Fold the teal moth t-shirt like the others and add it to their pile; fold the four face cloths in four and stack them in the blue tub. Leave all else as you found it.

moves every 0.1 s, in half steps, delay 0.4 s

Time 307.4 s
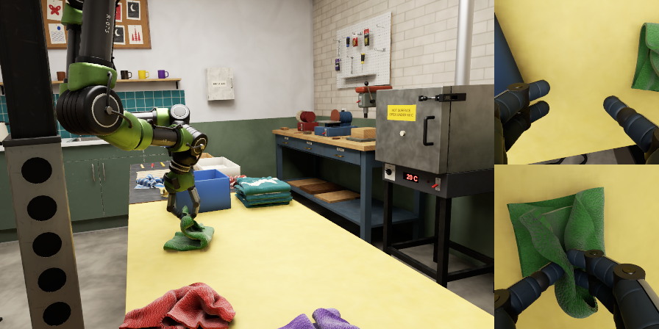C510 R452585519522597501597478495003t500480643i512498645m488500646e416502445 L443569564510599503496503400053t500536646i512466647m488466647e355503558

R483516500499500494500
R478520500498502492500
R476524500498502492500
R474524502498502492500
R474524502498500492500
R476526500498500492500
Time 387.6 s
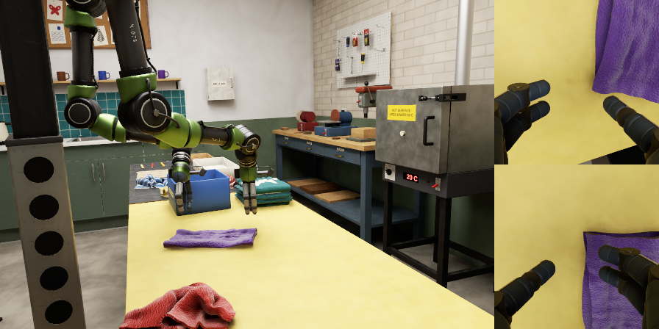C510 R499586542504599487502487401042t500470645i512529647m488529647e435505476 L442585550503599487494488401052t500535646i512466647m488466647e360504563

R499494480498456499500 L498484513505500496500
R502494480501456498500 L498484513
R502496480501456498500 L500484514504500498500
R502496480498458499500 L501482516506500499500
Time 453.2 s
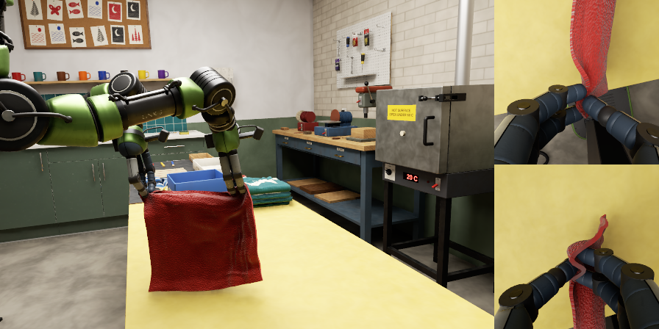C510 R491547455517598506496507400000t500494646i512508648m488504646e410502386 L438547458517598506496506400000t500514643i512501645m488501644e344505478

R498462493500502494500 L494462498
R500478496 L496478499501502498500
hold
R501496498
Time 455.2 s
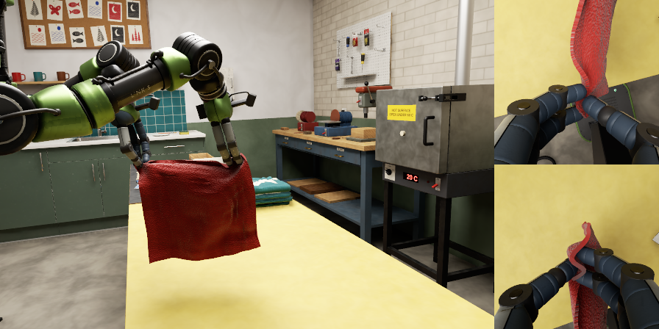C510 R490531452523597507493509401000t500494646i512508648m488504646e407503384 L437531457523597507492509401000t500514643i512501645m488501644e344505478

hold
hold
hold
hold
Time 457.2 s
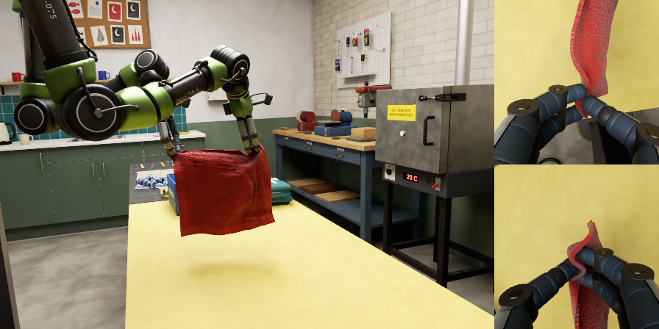C510 R503531506522597510503509400000t500494646i512508648m488504646e427502430 L449531505522597510503509400000t500514643i512501645m488501644e355505517

B537541519
B532535517
B527529514
B521523511
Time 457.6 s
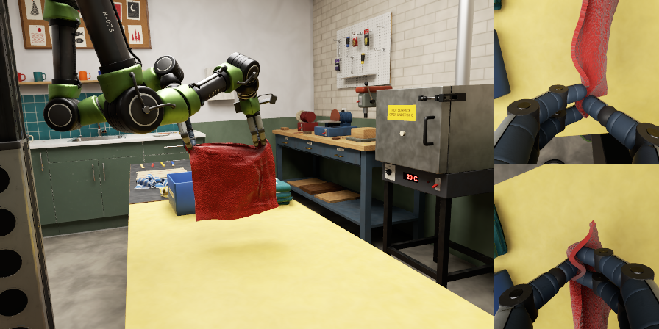C510 R507531539521597511509509401000t500494646i512508648m488504646e435502454 L454531535522597511509509401000t500514643i512501645m488501644e358505536

B514515507
B506507504
hold
hold
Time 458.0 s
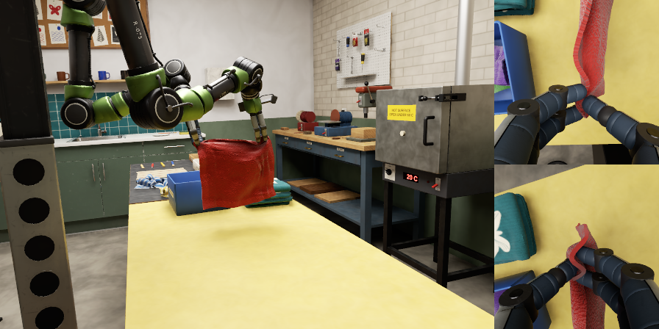C510 R509531566521597512514509401000t500494646i512508648m488504646e443503480 L456531559521597512514509401000t500514643i512501645m488501644e361505559

hold
hold
hold
hold
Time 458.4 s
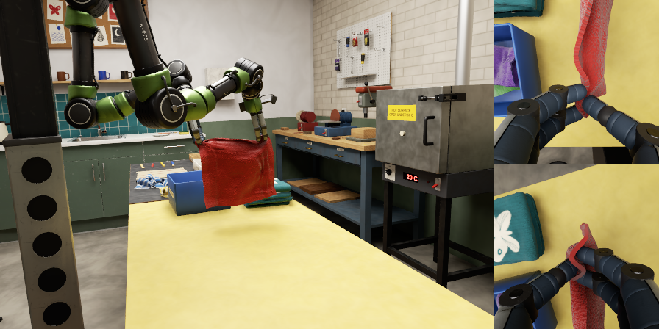C510 R509531568521597512515509402000t500494646i512508648m488504646e444503483 L456531561521597512515509402000t500514643i512501645m488501644e361505561

hold
hold
hold
R499498497
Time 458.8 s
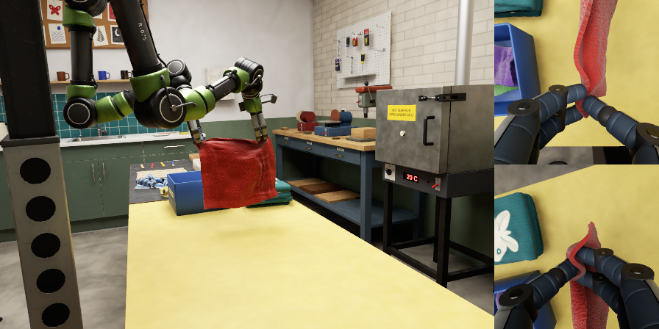C510 R510531568521597512515509402000t500494646i512508648m488504646e444502483 L457531561521597512515509402000t500514643i512501645m488501644e362505561

hold
hold
R500500500500500500500 L500500500
hold
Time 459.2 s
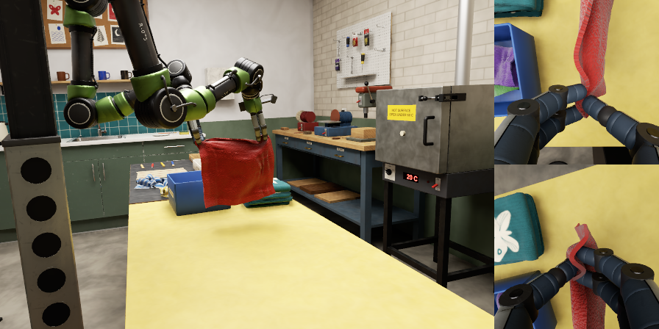C510 R509531568521597512515509402000t500494646i512508648m488504646e444502483 L456531561521597512515509402000t500514643i512501645m488501644e361505561

R498498496 L497500498
R492500487500504500500 L490502493500504500500
R487504474498508499500 L481504489500508500500
R478508458499516497500 L468506483498514499500
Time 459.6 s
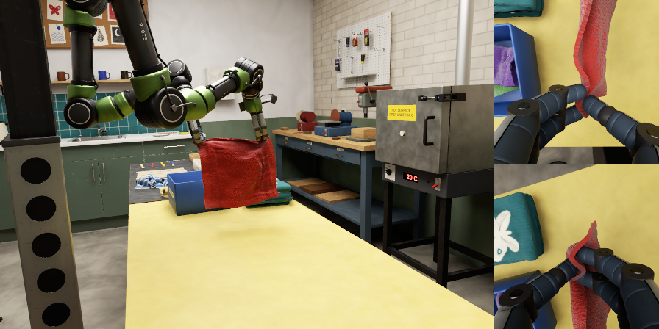C510 R509531568520597512515509402000t500494646i512508648m488504646e444502483 L456531561521597512515509402000t500514643i512501645m488501644e362505561

R473512445499520497500 L460510477498520499500
R468514437499522497500 L455514474498522499500
R466518433498522499500 L453518473498524499500
R469524432500522500500 L454524471499522502500
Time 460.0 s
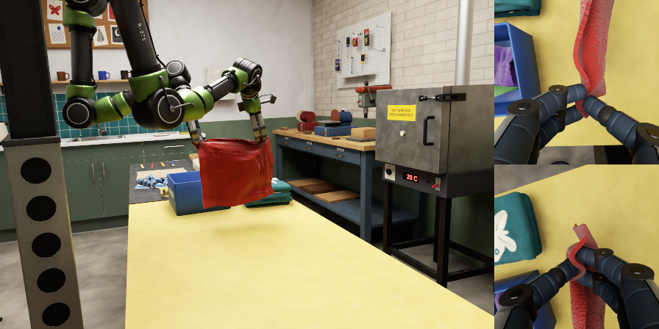C510 R508531566521597511512509401000t500494646i512508648m488504646e443503482 L455531560521597512512509401000t500514643i512501645m488501644e360505561

R472530435500520500500 L458532469501518503500
R479536435502514501500 L468538458501512506500
R488540436499508504500 L476542450500508507500
R494542435498502506500 L485542441499504509500
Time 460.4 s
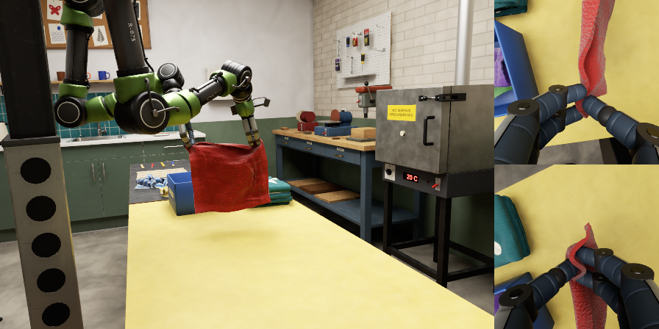C510 R503534555522597508500508400000t500495646i512508648m488504646e435505474 L448534556524597508500508400000t500514643i512501645m488501644e354503560

R496542436498500506500 L490542437499502509500
R497544434499500504500 L489544434499500509500
R497544434501500506500 L489544434500500507500
R497544434502500504500 L489544434501500506500
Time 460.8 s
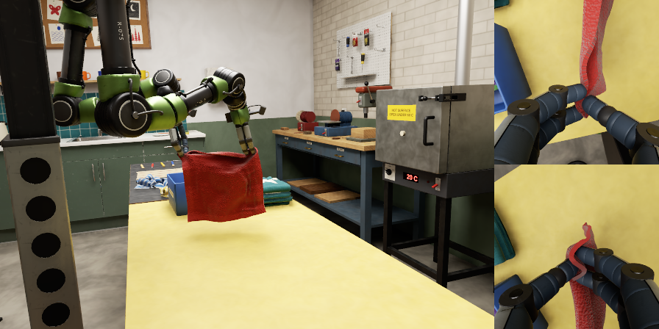C510 R499540544521598507492508401000t500495646i512508648m488504646e426505465 L444540549521597507493509401000t500514643i512501645m488501644e349502562

R497542434502500504500 L488544433504500505500
R497544434503500502500 L488544433504500505500
R497544434505500503500 L489544434
R497546434 L491546435501498506500
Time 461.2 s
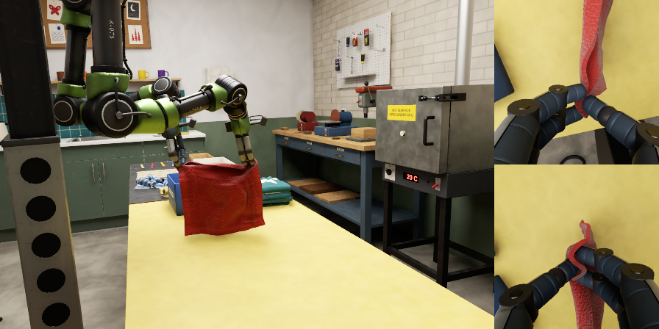C510 R498547534517598507492508401000t500495646i512508648m488504646e420505460 L443547539517598507492508401000t500514643i512501645m488501644e350502566

R497546437503500502500 L491548435501498506500
R499548438503500502500 L490548437501500506500
R498548440503500502500 L490550437502500504500
R498550440503500502500 L490550440502500504500
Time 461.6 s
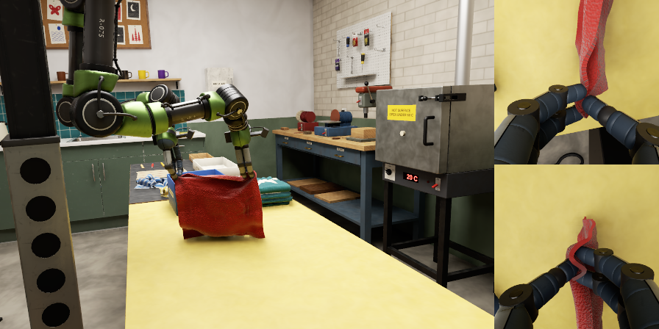C510 R497555523514599509492510401000t500495646i512508648m488504646e414504458 L442555528515598509492511401000t500514643i512501645m488501644e353503569

R498550440503500502500 L490552440502500504500
R498550440503500502500 L490550440502500504500
R498550440503500502500 L490552440504500505500
R497552442502500501500 L490552440501500506500
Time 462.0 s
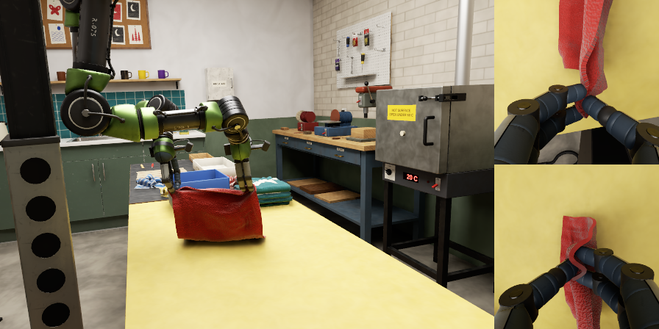C510 R496563512512599511492512401000t500495646i512508648m488504646e408503459 L441563517512599511493512401000t500514643i512501645m488501644e359504570

R498552443 L489554442
R498554443499500502500 L491554443
R497552444 L490554444499500502500
R499550448 L490552447
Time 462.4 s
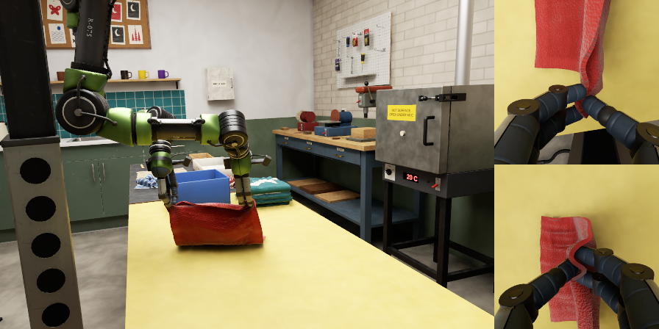C510 R495572501509599513492514401000t500495646i512508648m488504646e405502463 L440572506510599513493514401000t500514643i512501645m488501644e367505567

R497544454 L491546453498500503500
R501536464498500499500 L492536463
R499526473 L492526473
R501516484 L494516484
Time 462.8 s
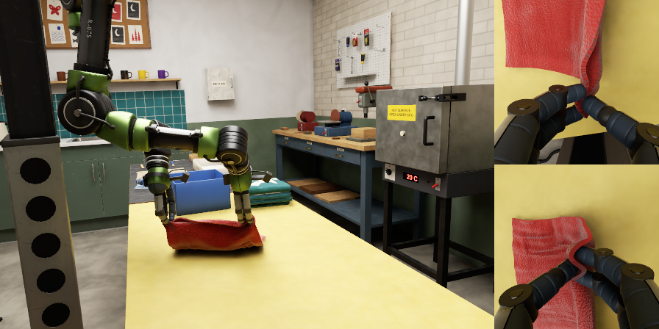C510 R494580493508599513492514401000t500495646i512508648m488504646e406503465 L439580498509599513493514401000t500514643i512501645m488501644e371505564

R501508491500500500500
hold
hold
hold
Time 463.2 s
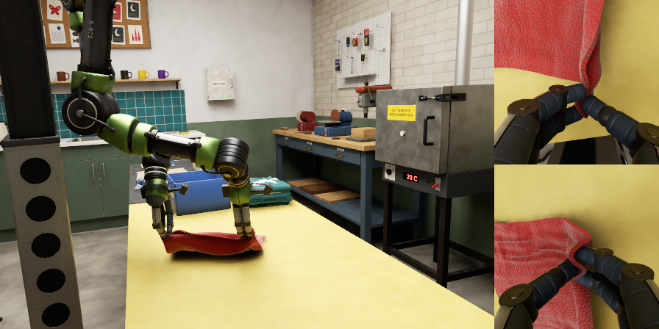C510 R494586487508599513493513401000t500495646i512508648m488504646e407503468 L439586492508599513493513401000t500514643i512501645m488501644e375505560

R505494506498502499500 L497498508499502502500
R508490510496504499500 L500492517496504502500
R509484518493506500500 L504486529494506501500
R511480522491508499500 L505482538492508502500
R513478526490508500500 L508480542490508500500
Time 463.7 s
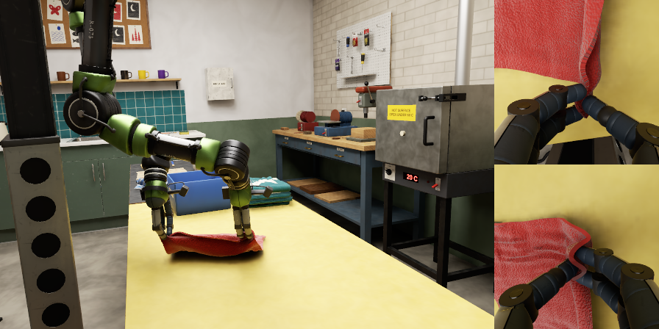C510 R494587486507599513493513401000t500495646i512508648m488504646e408503468 L439587491508599512493513401000t500514643i512501645m488501644e376505559

R514478529490508500500 L508480545489508502500
R514482532488508499500 L507484546489508502500
R513486534488508499500 L509490547488508504500
R514494536486506500500 L508500549488506504500
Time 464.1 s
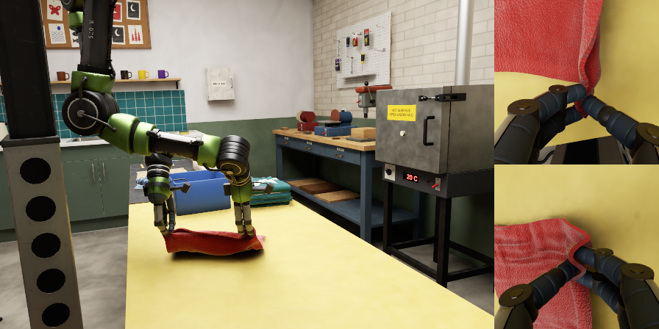C510 R495585488507599509490510401000t500495646i512508648m488504646e408503467 L440585495508599509490510401000t500514643i512501645m488501644e374505561

R514502539486504500500 L508504549486502503500
R516508540486502500500 L508510549486500503500
R515512542486500500500 L508512549485500504500
R515512542486500500500 L508516549485502504500
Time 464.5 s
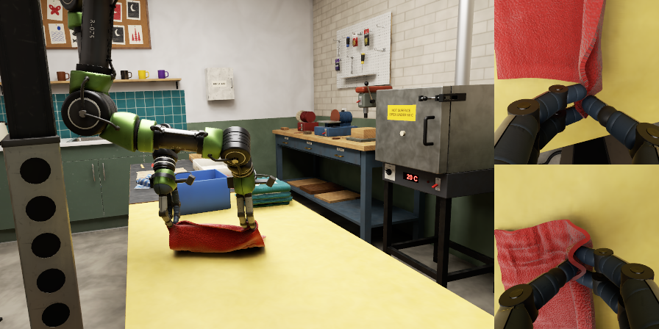C510 R497582493506600502485503401000t500495646i512508648m488504646e408503464 L442582502507600502485503401000t500514643i512501645m488501644e370505564

R516514540484500501500 L508516549483502503500
R516516540486500503500 L506520548486500503500
R514520539486500503500 L505522545485500504500
R514524539486500503500 L504528544487500505500
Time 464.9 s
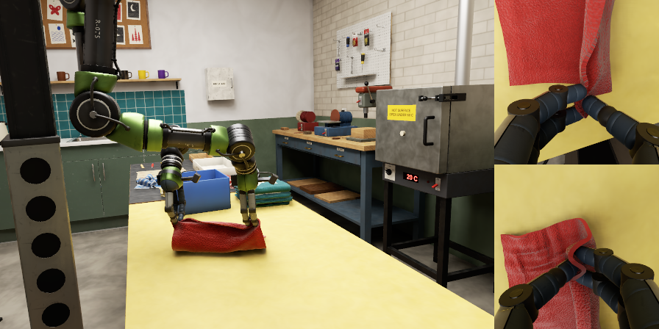C510 R498583499505600493484494401000t500495646i512508648m488504646e413504462 L444583510506600494484495401000t500514643i512501645m488501644e367505565

R514528536486500503500 L503530541487500505500
R514530536486500503500 L502532540487500505500
R512530535488500504500 L501534537487500505500
R512530535488500504500 L501534537488500506500
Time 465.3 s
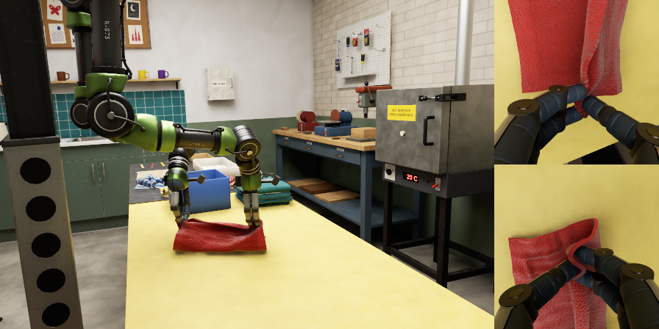C510 R500586506503599485484485402000t500495646i512508648m488504646e420505463 L446586518504599485484486402000t500514643i512501645m488501644e367505564

R512532532488500504500 L501536537488500506500
R511532530489498502500 L500534532488500506500
R510530524490498500500 L499532526489500505500
R508524520491498499500 L498526520493500503500
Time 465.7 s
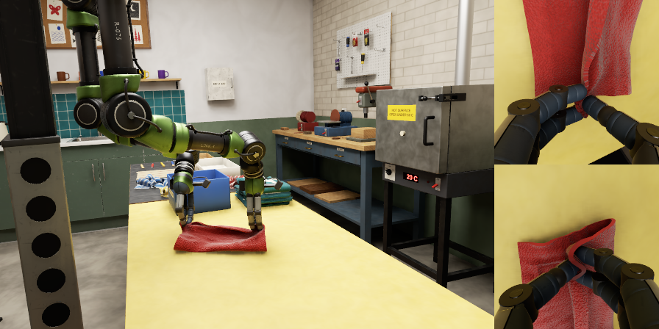C510 R502592512500597476485476404000t500495646i512508648m488504646e430505468 L448591525501597476485476404000t500514643i512501645m488501644e372505562

R507516515 L496520517494500501500
R506508509
L492506504
hold
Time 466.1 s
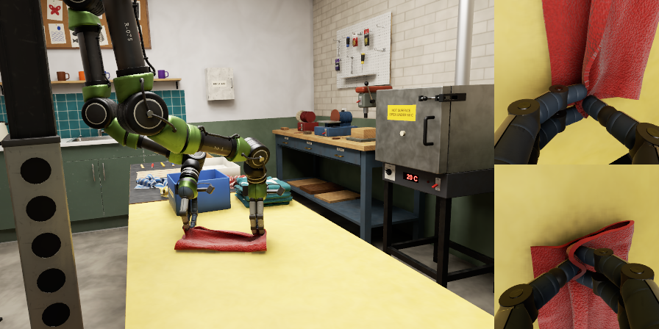C510 R503597516498595470486470406000t500495646i512508648m488504646e436505472 L449596529499595470486470406000t500514643i512501645m488501644e377505562

L493502500
hold
hold
R503500502t500524485i500480489m500484491 L493502503t500483492i500513492m500510494
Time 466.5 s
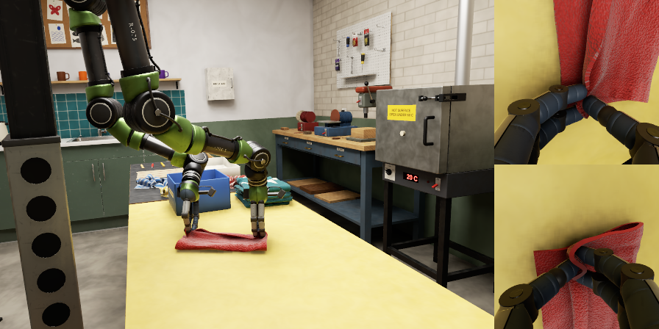C510 R504599518498594467486467406000t500495646i512508648m488504646e439504474 L449599531499594467486467407000t500514643i512501645m488502644e379505563

R504498505t500505494i500496495m500500497 L494502505t500497498i500494499m500492500
R504498508t500482499i500515498m500513499 L493500507t500515502i500477502m500476503
R506498509t500475500i500519499m500520501 L492500509t500521503i500472502m500470503
R503498509t500472502i500523500m500527502 L496500509t500523502i500472501m500473501
R500498507t500484501i500514500m500519501 L502498508t500512501i500480500m500481500
R500498507t500495500i500506500m500509500 L502498508t500504500i500489500m500490500
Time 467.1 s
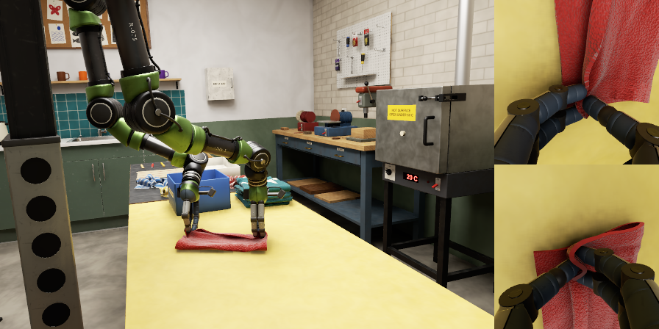C510 R504599518498595467486467406000t500495644i512509647m488505645e439504474 L449599532499594467486467406000t500514643i512498645m488498644e379505563

R500498507 L500498507m500496500
R499498509 L500498507t500499500i500499500
R499498509 L500498507
R499498509 L500498507
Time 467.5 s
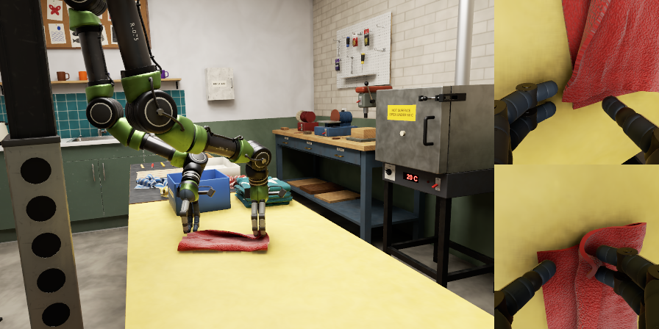C510 R505599520498595467486467406043t500469646i512529646m488528647e440504475 L448599533498594467486467407048t500536645i512471647m488470647e379505563

R500498507 L499498509
R500498507
R502498508 L499498509
R503494517503502499500 L498494513504500501500
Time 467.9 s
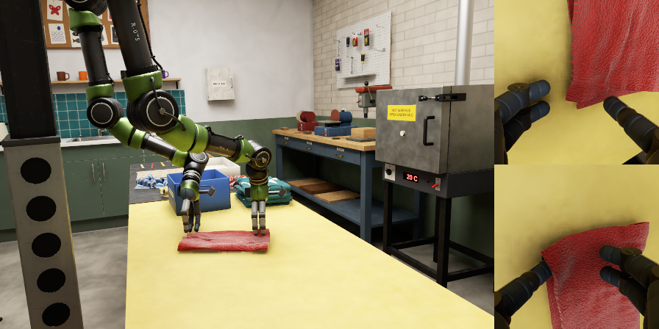C510 R505599521499595467486467406045t500469645i512531647m488530646e441504476 L449599535498594467486467407052t500535646i512466647m488466647e380505563

R506486526508502498500 L501486520508500498500
R507470536517502497500 L500470524516500499500
R507456539522500496500 L503456527522502496500
R502444528525500495500 L502442526527502497500
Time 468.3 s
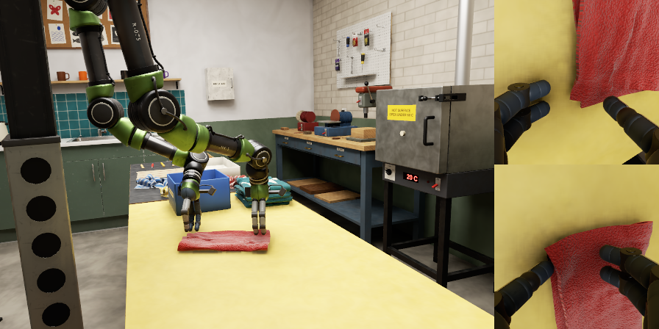C510 R505599523498594467486467406045t500469645i512530647m488530646e441504477 L449599536498594467486467407052t500535646i512466647m488466647e380505563

R501442513525500495500 L501438523527502497500
R498454499519490496500 L501446520521500495500
R498470492511478498500 L500462517514500497500
R499486487506468499500 L500476514508500498500
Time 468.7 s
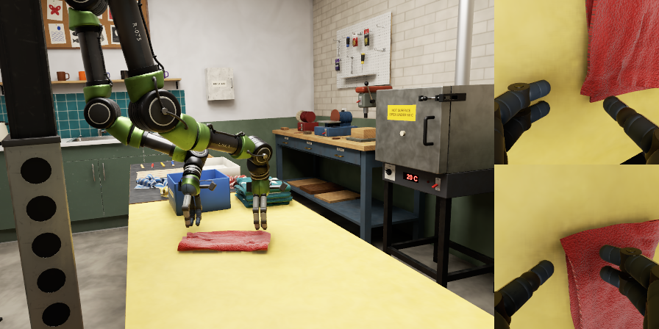C510 R507594529500597476485477404045t500469645i512530647m488530646e440504475 L449594541499597476485477404052t500535646i512466647m488466647e374505562

R499492487501462498500 L500484514507500497500
R499496487501460498500 L500486514
R497494486499458497500 L497484515504500498500
R497494483499458497500 L497484515504500498500
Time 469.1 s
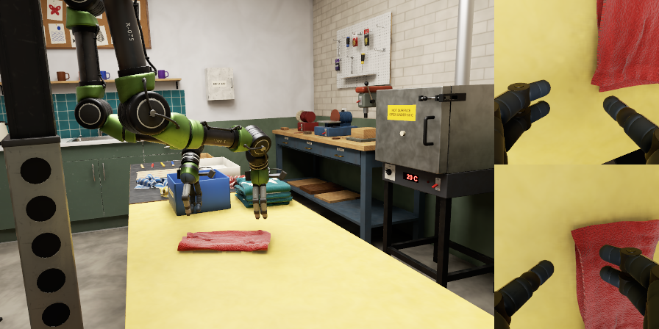C510 R507587530502599486489487401045t500469645i512530647m488530646e436505472 L449586544501599487484488402052t500535646i512466647m488466647e370505562

R498494482498458499500 L497484515504500498500
R499494480500460500500 L497484515504500498500
R501496481500460500500 L499484516504500498500
R501496481501460498500 L499484519505500496500
